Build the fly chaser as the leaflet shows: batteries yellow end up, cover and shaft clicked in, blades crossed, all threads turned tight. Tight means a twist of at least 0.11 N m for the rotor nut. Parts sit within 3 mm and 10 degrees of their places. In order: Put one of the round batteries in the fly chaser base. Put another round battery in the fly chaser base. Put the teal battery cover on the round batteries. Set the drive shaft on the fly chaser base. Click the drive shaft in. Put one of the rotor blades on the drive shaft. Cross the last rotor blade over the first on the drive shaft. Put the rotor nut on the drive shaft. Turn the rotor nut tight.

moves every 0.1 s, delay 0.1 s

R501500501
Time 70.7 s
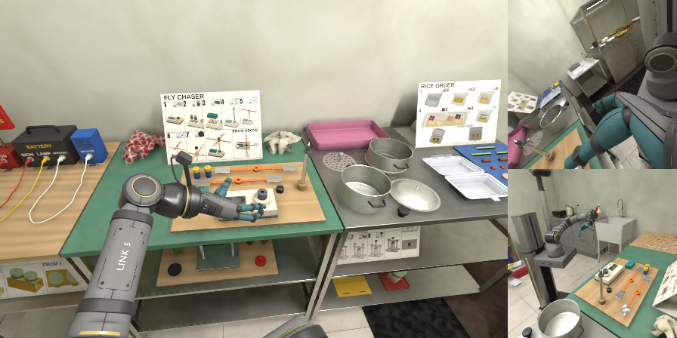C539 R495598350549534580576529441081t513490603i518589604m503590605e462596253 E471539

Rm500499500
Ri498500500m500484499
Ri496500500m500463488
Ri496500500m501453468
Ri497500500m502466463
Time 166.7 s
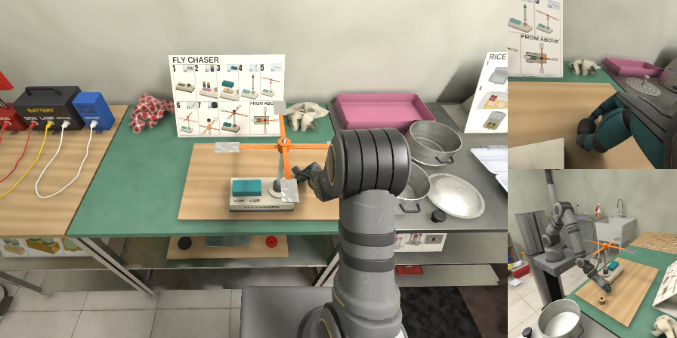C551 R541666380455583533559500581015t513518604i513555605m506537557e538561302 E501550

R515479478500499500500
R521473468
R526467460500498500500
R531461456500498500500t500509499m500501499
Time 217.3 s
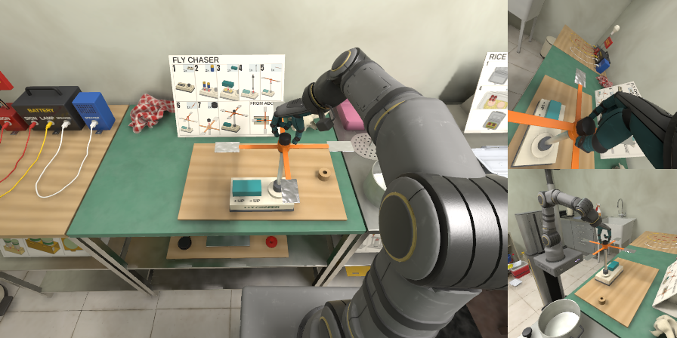C551 R521604362501600500406501533022t513516605i513563606m505536562e541548278 E501550

R500500500500428501500
R500500500499437501500
R500501500499451501500
R501500500499470501500
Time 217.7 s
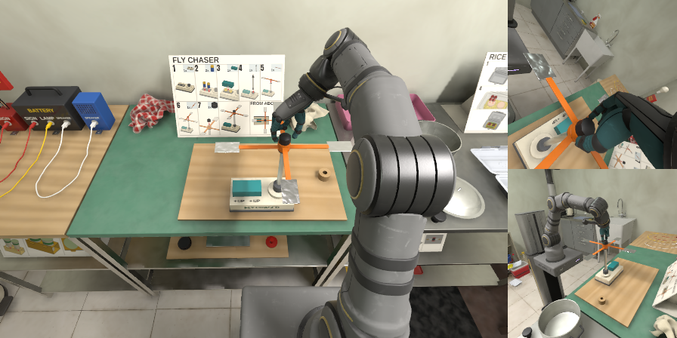C551 R521604361500600501407500462022t513516605i513563606m505536562e540556296 E501550

hold
R501500500500494500500
hold
hold
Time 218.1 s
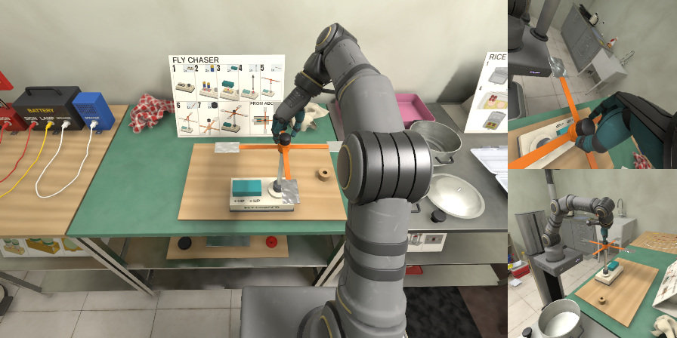C551 R521604361500600500413500450022t513516605i513563606m505536562e540558299 E501550

hold
Rt500504500i500496500
Rt500506500i500495500
Rt500506500i500495500
Rt500506500i500494500
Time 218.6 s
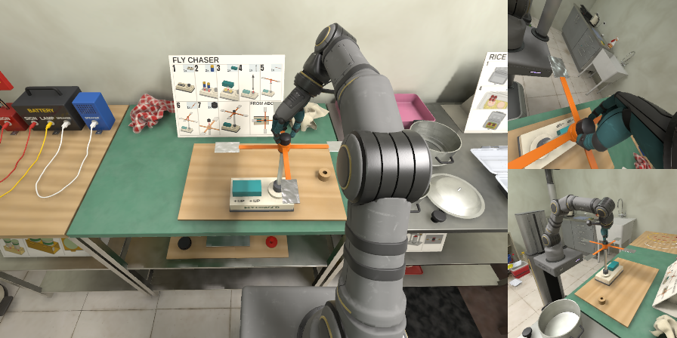C551 R521604361500600500413500450015t513520605i513559606m505536562e540559299 E501550

Rt500504499i500495499
Rt501511497i501489497m500500498
Rt501517494i502483494m500500497
Rt501518494i502483494
R501499500500505500500t501519495i503482495m500500497
R501499500500525500500t501518495
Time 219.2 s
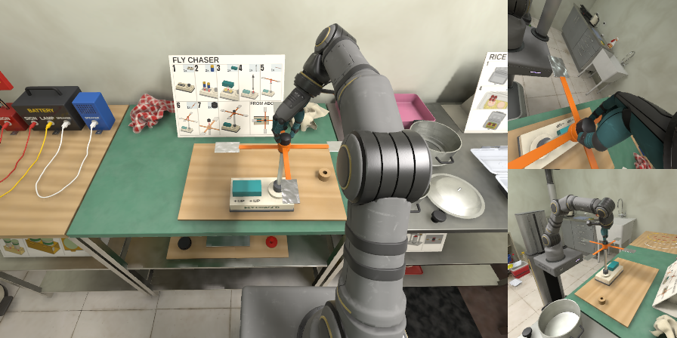C551 R521604361500600500413500451013t513522604i512557605m505537559e540558299 E501550

R500499500500547500500m500500497
R500499500500564500500
R501499500500570500500
R501499500500572500500m500500498
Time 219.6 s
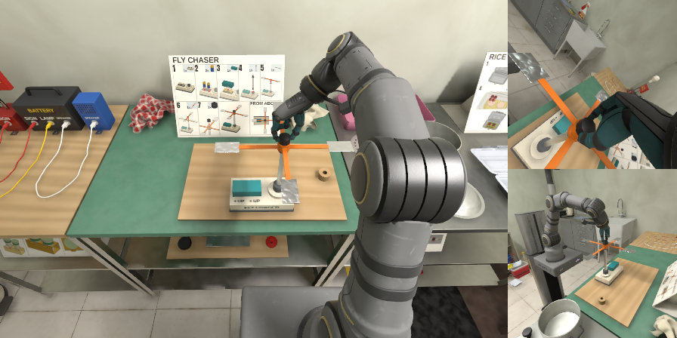C551 R520605362501600500400501508013t512522604i514557605m505537556e541551285 E501550

R501499500500571500500
R502499500500570500500
R502499501501566500500m500501498
R502499501501562500500
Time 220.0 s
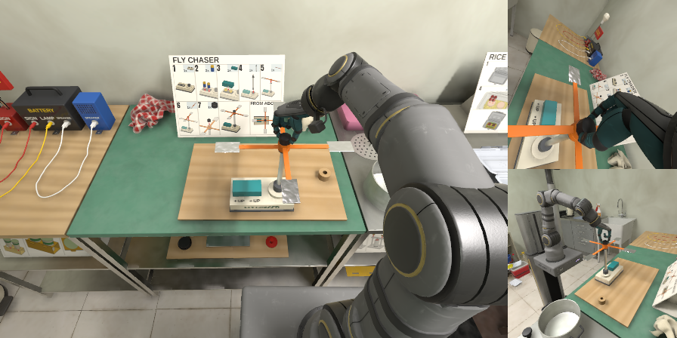C551 R521605362500600499436501577013t512522604i514558606m505537554e542546267 E501550

R502499501501558500500
R502499501501556500500
R502499501501554499500
R502499501500554499500
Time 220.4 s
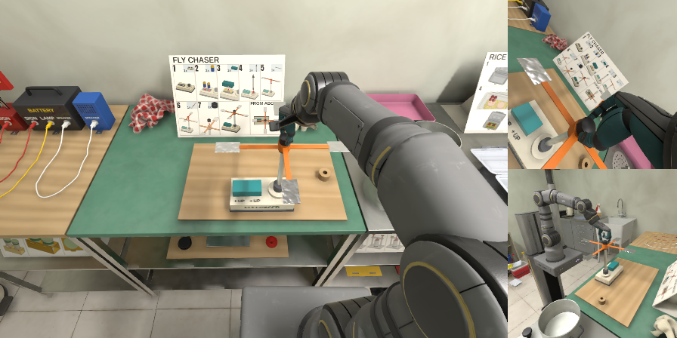C551 R521604361499600499495500600013t512522604i514558606m505538553e541546260 E501550

R502499501500556499500t503517495
R502499501500561499500
R503499501500566498500
R503499501500570499500
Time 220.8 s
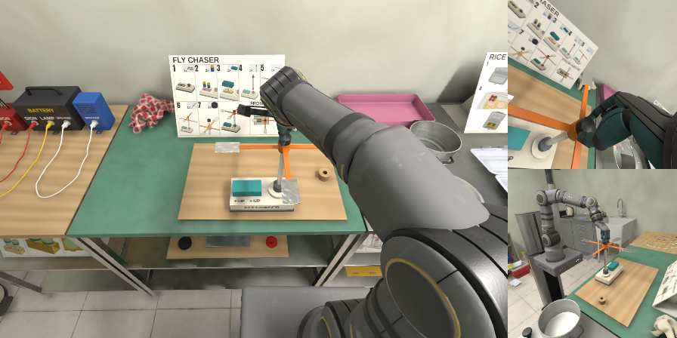C551 R521604361499600499557501582013t514522605i514558606m505538553e538546267 E501550

R502499501500567499500
R502499500501548499500
R502499500500527499500
hold
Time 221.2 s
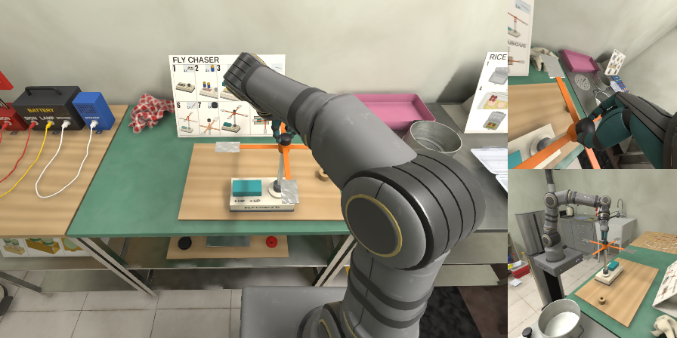C551 R521604362500600500593500536013t513521605i514557605m505538553e535549281 E501550

hold
hold
R502499500500502500500
R502499500500517500500
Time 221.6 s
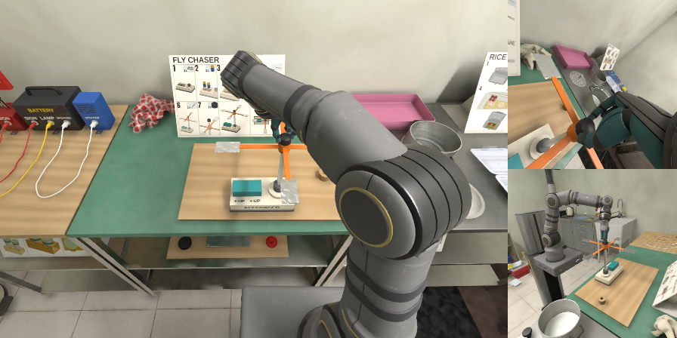C551 R521604362500600500594500533013t512521605i514556605m505538553e535550282 E501550

R502499500500533500500
R502499500500541501500
R502499499500540500500
R502499499500534500500t505519494
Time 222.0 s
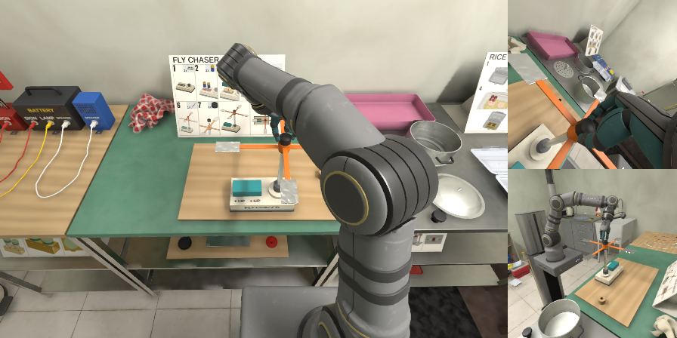C551 R521604362500600501600500496013t511521605i514556605m505538553e532554291 E501550

R502499499500529500500
R502499499500525501500
R502498499500522501500
R502498499499516501500t507520494i500485495
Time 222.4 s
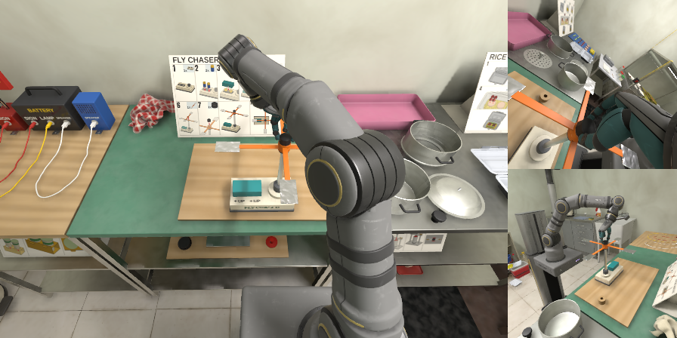C551 R521605361500600501594500466013t510520604i514555605m505538553e530558297 E501550

hold
hold
hold
R501498499t508520494i502486495
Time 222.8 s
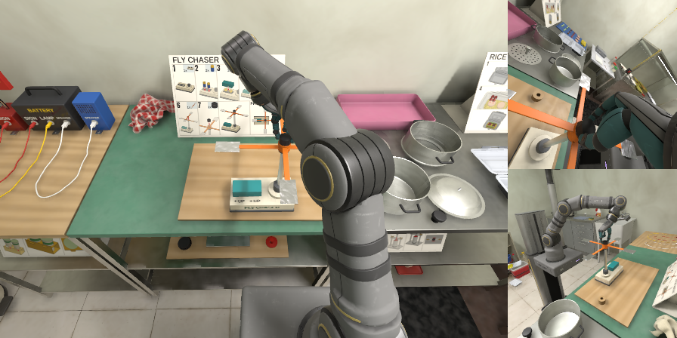C551 R521605361500600500591500459013t511520604i513555605m505538553e530560299 E501550

hold
R501498499501499500500t504510498i501493498
R502497499501498500500t499500500i500500501
R502497499501497500500t500499500i500501500
R502498500500497501500t500499500i500501500
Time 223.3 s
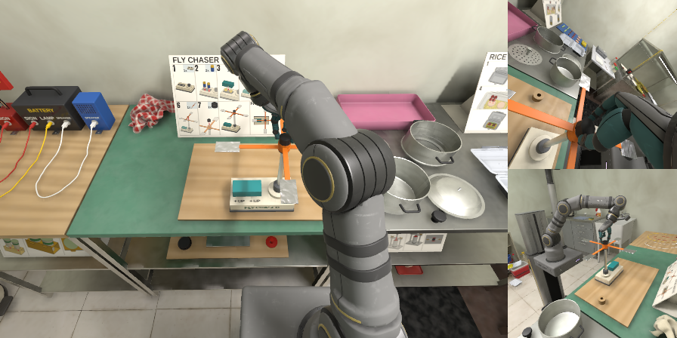C551 R521604361501600500592500461017t510518605i513557606m505538553e530559298 E501550

R501500500t500499499i500502499
Rt500499500i500502500
R501500500500499500500t501496500i500506500m500499503
Rt502496500m500499506
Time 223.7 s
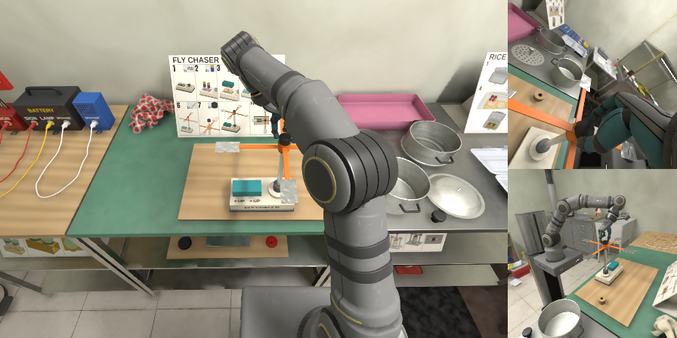C551 R521604361500600500593500462021t510516605i513560605m505537554e530559298 E501550

Rt502498500i500504500m500499506
Rt501500500m500500505
Rt501499500i500503500m500500504
R501496500t501495500i500507500
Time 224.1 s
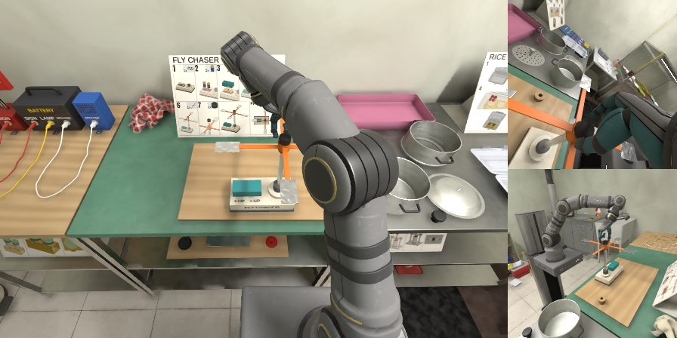C551 R521604361500600500593500463024t512513605i513564605m505536561e530559298 E501550

R501491500500499500500
R501482500501498500500t500496500
R501476500502496500500
R501474498504493500500
